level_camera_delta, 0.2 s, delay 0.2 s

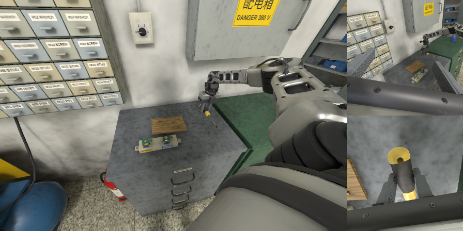R 194 438 577, -9 100 0, 96 8 28, 33. L -379 -13 -6, 50 7 86, 79 37 -49, 110. Base. Head -37 40. Camera 499, 0 64 77, 100 0 0

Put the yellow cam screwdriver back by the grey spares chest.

R521538514500508491490 L500500500
